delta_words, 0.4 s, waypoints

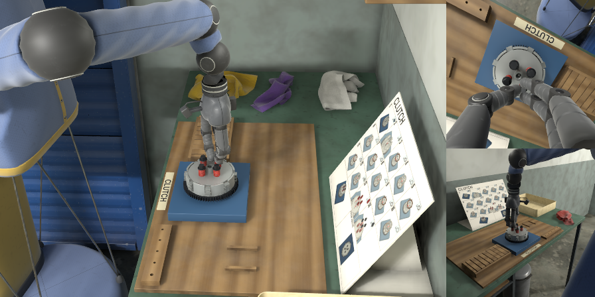R -38 879 1290, 1 100 0, -30 0 96, 0, tips 0 -10 176, 15 8 178, -15 9 178. Base. Camera 1805, -2 56 83, 100 3 0

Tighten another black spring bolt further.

R left 4 up 1 away 1 cw 45t500511495i500493497m500492497 B500500500
